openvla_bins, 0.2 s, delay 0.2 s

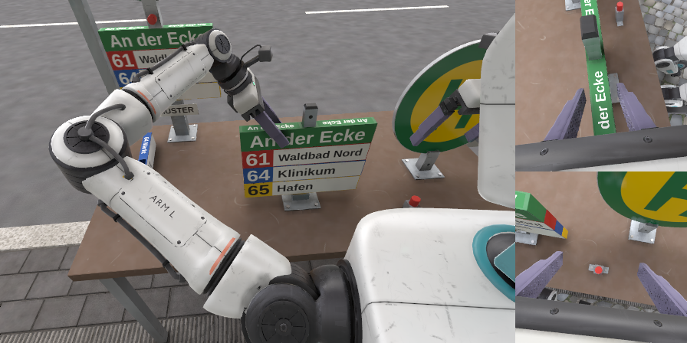R 432 -79 643, -6 43 90, 99 -8 10, 128. L 58 -94 696, 57 55 61, 9 70 -71, 54. Base. Camera 664, -2 -72 -69

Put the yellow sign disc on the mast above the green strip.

128 128 128 128 128 128 255 117 111 110 127 126 125 108 128 128 128
